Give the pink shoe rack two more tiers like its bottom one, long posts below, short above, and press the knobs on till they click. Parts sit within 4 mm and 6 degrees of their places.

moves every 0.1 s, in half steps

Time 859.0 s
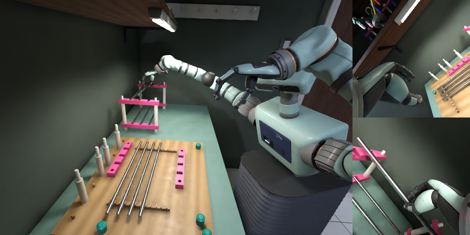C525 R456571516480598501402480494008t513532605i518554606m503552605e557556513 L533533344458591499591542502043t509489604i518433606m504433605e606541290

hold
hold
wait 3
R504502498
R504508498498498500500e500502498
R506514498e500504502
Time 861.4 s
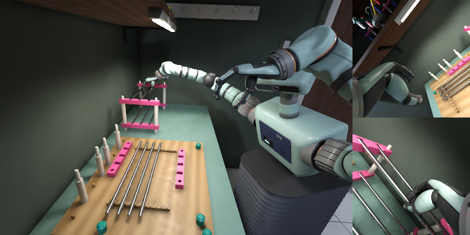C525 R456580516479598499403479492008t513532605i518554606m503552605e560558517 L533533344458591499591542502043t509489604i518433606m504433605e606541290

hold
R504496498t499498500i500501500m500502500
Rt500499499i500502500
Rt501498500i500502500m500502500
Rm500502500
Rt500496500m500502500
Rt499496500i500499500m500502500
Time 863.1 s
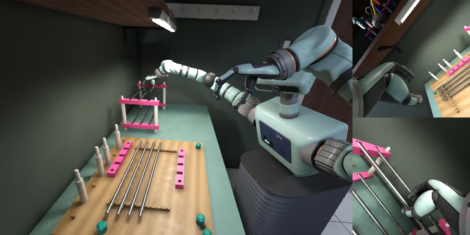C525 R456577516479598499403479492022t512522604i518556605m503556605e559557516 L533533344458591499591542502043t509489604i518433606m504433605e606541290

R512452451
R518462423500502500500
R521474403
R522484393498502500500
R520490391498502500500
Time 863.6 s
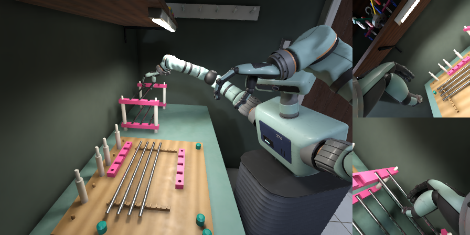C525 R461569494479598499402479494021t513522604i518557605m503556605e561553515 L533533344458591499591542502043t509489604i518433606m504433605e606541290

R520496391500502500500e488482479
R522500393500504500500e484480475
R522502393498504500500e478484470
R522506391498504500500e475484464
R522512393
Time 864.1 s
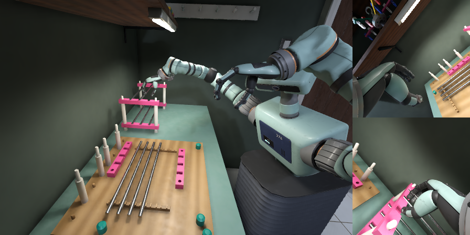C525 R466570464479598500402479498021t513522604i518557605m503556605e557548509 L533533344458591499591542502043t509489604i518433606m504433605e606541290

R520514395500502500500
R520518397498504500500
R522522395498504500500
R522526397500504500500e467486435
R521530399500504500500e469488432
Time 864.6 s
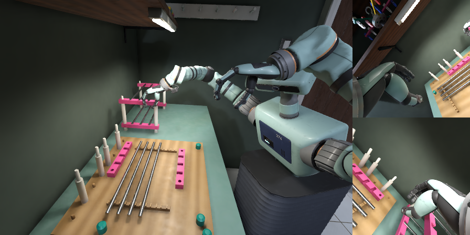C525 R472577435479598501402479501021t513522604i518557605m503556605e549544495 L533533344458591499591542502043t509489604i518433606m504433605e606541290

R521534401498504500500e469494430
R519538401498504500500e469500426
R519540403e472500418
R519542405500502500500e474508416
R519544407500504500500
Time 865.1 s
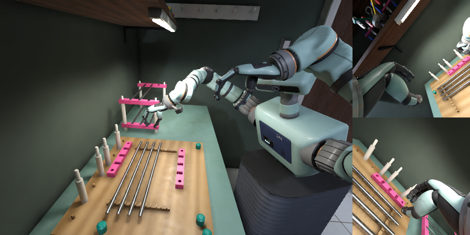C525 R477588408479598501402479505021t513522604i518557605m503557605e542543474 L533533344458591499591542503043t509489604i518433606m504433605e606541290

R519548407
R519550409498502500500
R518550413498502500500
R515548429500502502500
R512544445
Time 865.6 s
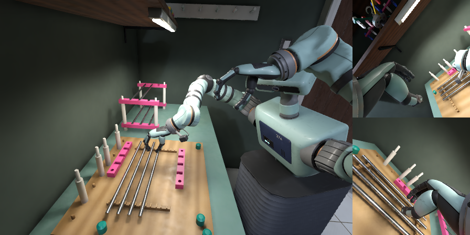C525 R481603383479598502403479508021t513522604i518557605m503557605e539550451 L533533344458591499591542503043t509489604i518433606m504433605e606541290

R508534467498500500500
R507526484498500500500
R504512494
hold
hold
hold
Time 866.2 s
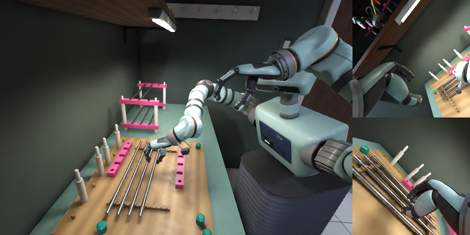C525 R482609378479598502403479508021t513522604i518557605m503557605e539554445 L533533344458591499591542503043t509489604i518433606m504433605e606541290

hold
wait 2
R502498506
hold
hold
R500512506
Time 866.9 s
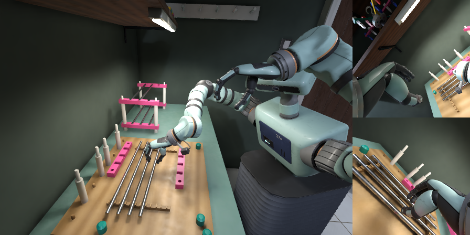C525 R482610378479598501403479508021t513522604i518557605m503557605e538554446 L533533344458591499591542503043t509489604i518433606m504433605e606541290

R499528508
R500540506
R500544504e495524490
R502536502
R504522502
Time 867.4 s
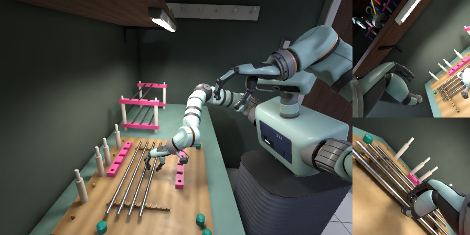C525 R482621379479598502403479508021t513522604i518557605m503557605e537558445 L533533344458591499591542503043t509489604i518433606m504433605e606540289

R502512504
hold
R502496502
hold
hold
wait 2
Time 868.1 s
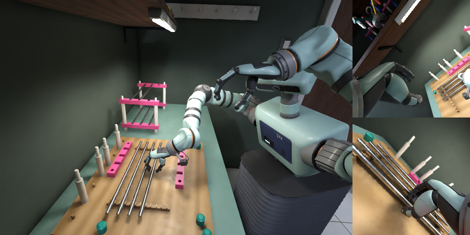C525 R482622379479598502403479508021t513522604i518557605m503557605e537559445 L533533344458591499591542503043t509489604i518433606m504433605e606540289

R502496498
R504494496
hold
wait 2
Rt500503500i500498500m500498500
hold
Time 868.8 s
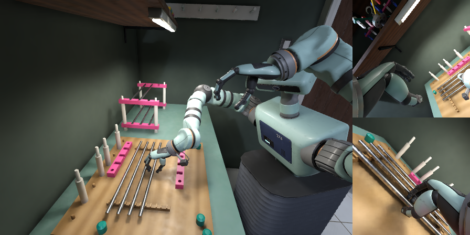C525 R482622378479598502403479508021t513523604i518556605m503556605e537559444 L533533344458591499591542503043t509489604i518433606m504433605e606540289

Rt500503500
Rt500504500i500498500m500497500
Rt500504500i500498500
Rt500504500i500498500m501497500
Rt500504500i500498500
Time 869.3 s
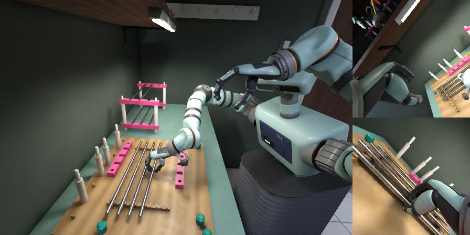C525 R482622378479598502403479508012t513528605i518553605m503553605e537559444 L533533344458591499591542503043t509489604i518433606m504433605e606540289

Rt501505500i500498500
Rt500505499i500498500
Rt500507498i500498500m499497499
Rt500507498
Rt499507498m499495498
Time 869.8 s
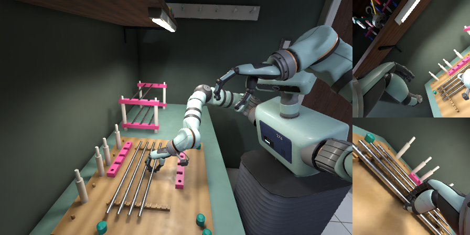C525 R482622378479598502403479508008t513531605i518553606m503552606e537559444 L533533344458591499591542503043t509489604i518433606m504433605e606540289

R502496502t499507498
R502488502t499507498m501495498
R502476502
R502464502
R502458502
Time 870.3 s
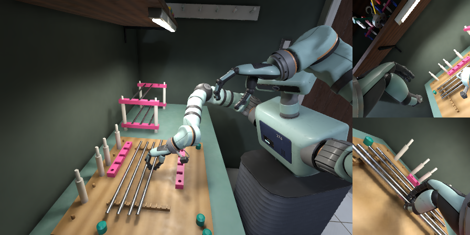C525 R482617378479598502403479508008t512532605i518553606m503552606e537557445 L533533344458591499591542503043t509489604i518433606m504433605e606540289

R502470502
hold
hold
hold
hold
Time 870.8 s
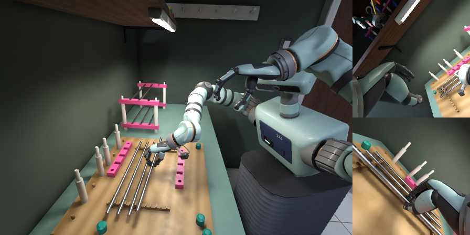C525 R482614378479598502403479508008t512532605i518553606m503552606e538556445 L533533344458591499591542503043t509489604i518433606m504433605e606540289

hold
R504486524500500498500
R505474546
R505462563
R509452575500500498500
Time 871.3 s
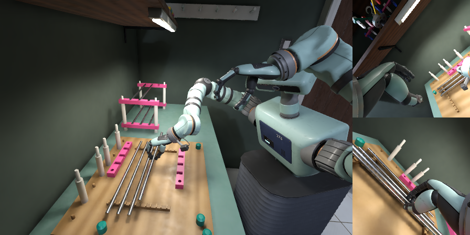C525 R482610387480598501402480508008t512532605i518553606m503552606e538552454 L533533344458591500591542502043t509489604i518433606m504433605e606540290

R512444583500500496500
R514438587498500496500e520464584
R516436587498500496500
R516436587500500496500
R513436589500500494500
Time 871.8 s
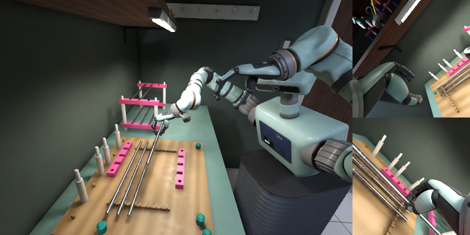C525 R486594410483598500402483508008t512532605i518553606m503552606e544542478 L533533344458591500591542503043t509489604i518433606m504433605e606541289

R513436589500498494500
R513438589500498494500
R511438589500500494500
R507440591500500494500
R505442593500500494500
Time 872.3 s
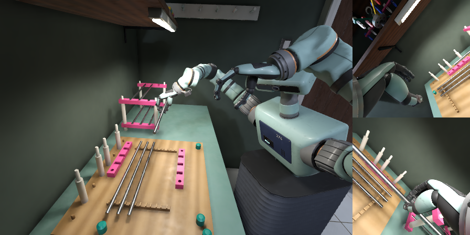C525 R488579432487599500401487506008t512532605i518553606m503552606e554541499 L533533344458591499591542502043t509489604i518433606m504433605e606541289

R503446594498500494500
R499450596
R495456598500498496500
R491462600500498494500
R485468601500500494500e520510524
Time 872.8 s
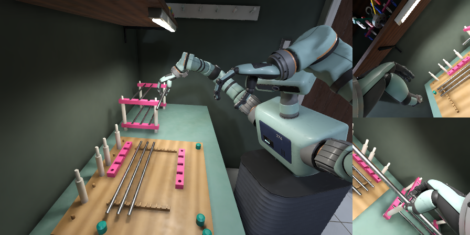C525 R487566459492600498400492505008t512532605i518553606m503552606e564545513 L533533344458591499591542502043t509489604i518433606m504433605e606541290

R479476601500500496500e515508517
R475482598500500496500
R471488600500500496500
R467496600500500498500
R465502596500500498500
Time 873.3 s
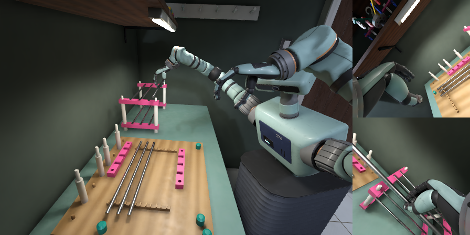C525 R479562490497600497400498504008t512532605i518553606m503552606e566548517 L533533344458591499591542502043t509489604i518433606m504433605e606541290

R463508596500500498500
R463512592500500498500
R472516578
R481520561502500500500
R489520539
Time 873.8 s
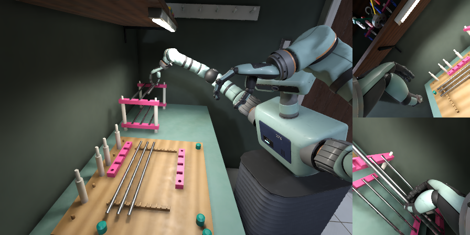C525 R469567513500600496400500504008t512532605i518553606m503552606e561551514 L533533344458591499591542502043t509489604i518433606m504433605e606541290

R497520518502500500500
R502512506
hold
hold
hold
hold
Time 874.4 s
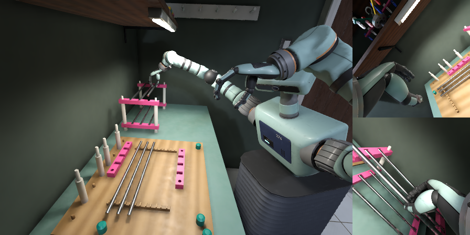C525 R469570516500600497400500504008t512532605i518553606m503552606e561552515 L533533344458591499591542502043t509489604i518433606m504433605e606541290

hold
hold
R504494494e494494494
R505494492e496492494
hold
hold
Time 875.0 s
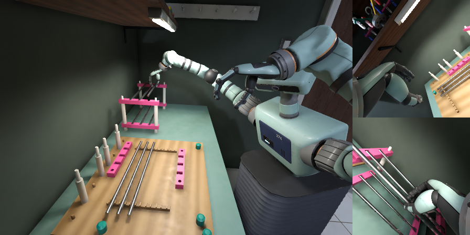C525 R469570515500600497400500504008t512532605i518553606m503552606e561551515 L533533344458591499591542502043t509489604i518433606m504433605e606541290

hold
hold
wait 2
R504502498
R502510498
R502518498500502500500
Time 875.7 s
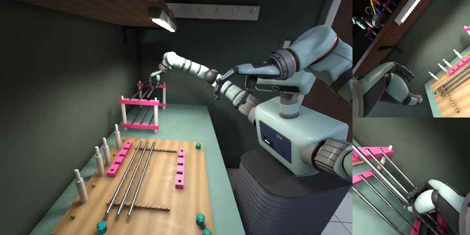C525 R469572515500600497400500504008t512532605i518553606m503552606e562552515 L533533344458591499591542502043t509489604i518433606m504433605e606541290

R502522498
R502516500
R502508498
R504506498
R504510498
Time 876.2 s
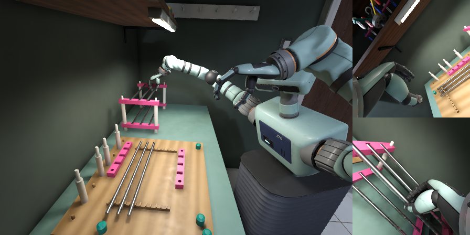C525 R468577515500600497400500505008t512532605i518553606m503552606e563554517 L533533344458591499591542502043t509489604i518433606m504433605e606541290

R502508498
R502504498
hold
hold
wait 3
R504502500
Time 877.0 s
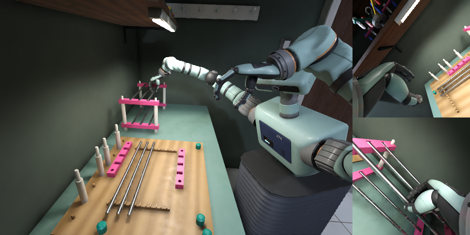C525 R468579515500600497400500505008t512532605i518553606m503552606e563554517 L533533344458591499591542502043t509489604i518433606m504433605e606541290

R504506500
R502504498
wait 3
Rt499498500i500502500m500502500
Rt500499499
Rt501498500
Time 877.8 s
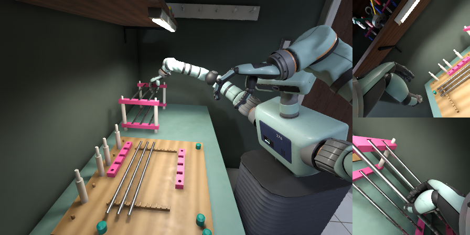C525 R468580515500600497400500505011t512530605i518554606m503553606e563555518 L533533344458591499591542502043t509489604i518433606m504433605e606541290

Rt501498499i500502500m500502500
Rt501497500i500502500m500503500
Rt500497500
Rt498495500
Rt498495500
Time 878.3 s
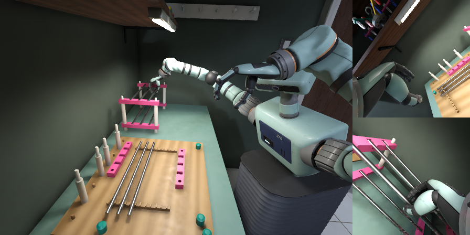C525 R468580515500600497400500505016t513527604i518556606m503556606e563555518 L533533344458591499591542502043t509489604i518433606m504433605e606541290

Rt498495500
Rt498495500
hold
Rt499498500
R504494498t503499501i500503500m500502500
